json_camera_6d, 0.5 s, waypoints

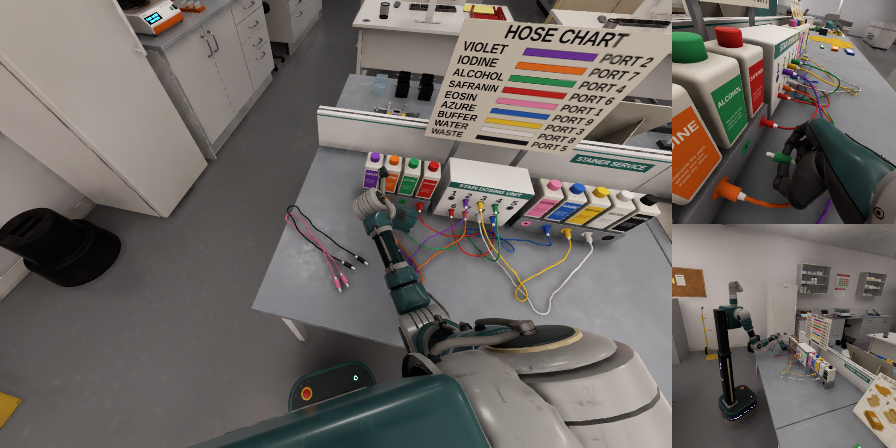R 215 -24 808, 12 10 99, 97 19 -13, 1, tips 18 35 106, 19 57 107, 7 45 62, -10 43 56, -22 42 51. Base. Head -15 56. Camera 1514, 0 -56 -83
{"arm": {"position": [0.215, -0.024, 0.808], "rotation": [0.205, -0.976, 0.075, 0.972, 0.194, -0.135], "gripper": 0.001, "thumb": [0.018, 0.035, 0.106], "index": [0.019, 0.057, 0.107], "middle": [0.007, 0.045, 0.062], "ring": [-0.010, 0.043, 0.056], "little": [-0.022, 0.042, 0.051]}, "base": [0.000, 0.000, 0.000], "head": [-0.262, 0.978]}

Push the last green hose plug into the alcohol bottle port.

{"arm": {"position": [0.216, -0.026, 0.820], "rotation": [0.205, -0.976, 0.076, 0.972, 0.194, -0.131], "gripper": 0.000, "thumb": [0.020, 0.044, 0.101], "index": [0.020, 0.049, 0.103], "middle": [0.007, 0.045, 0.062], "ring": [-0.010, 0.043, 0.056], "little": [-0.021, 0.042, 0.051]}, "base": [0.000, 0.000, 0.000], "head": [-0.266, 0.977]}
